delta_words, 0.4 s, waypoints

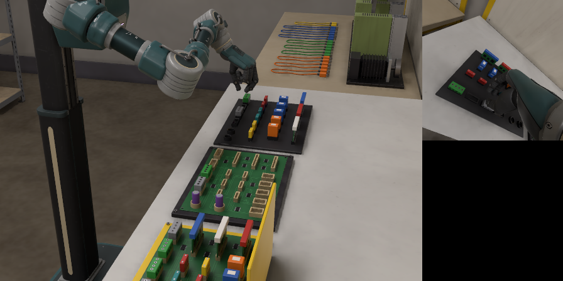R 99 602 1612, 0 100 1, 97 0 -26, 11, tips 15 34 124, 25 60 126, 7 60 125, -10 40 66, -21 39 59. Base. Camera 697, 0 44 90, 100 0 0

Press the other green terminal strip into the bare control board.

R right 18 down 28 away 76 tipaway 0 open 28t500486500i499513500m499514500r500500501l500500501 B500500500
